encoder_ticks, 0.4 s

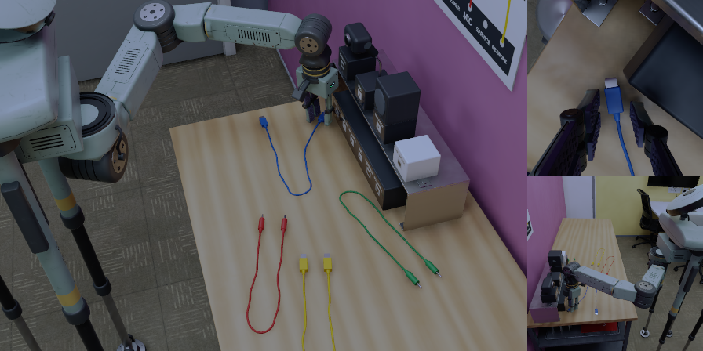R joints -65 101 87 98 84 89 109, 747 154 21, 8 6 -99, 61 -79 0, 31. Torso joints 579. Base. Camera 388 -1043 1081, 12 69 -71, 97 -23 -6
1307,3202,3040,3161,3004,3064,3290,31,579,0,0,2048

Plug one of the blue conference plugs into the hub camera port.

1306,3201,3041,3162,3005,3062,3290,0,579,0,0,2048
